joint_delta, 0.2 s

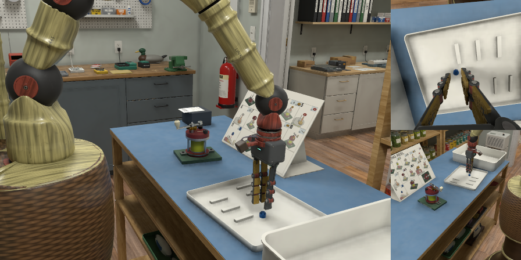R joints 30 25 36 84 0 35 -20, 538 -292 59, 0 0 -100, 16 99 0, 28. Torso joints 269. Camera -143 -969 553, 53 79 -30, 84 -55 2

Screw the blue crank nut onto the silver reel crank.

R500517505491500487500500
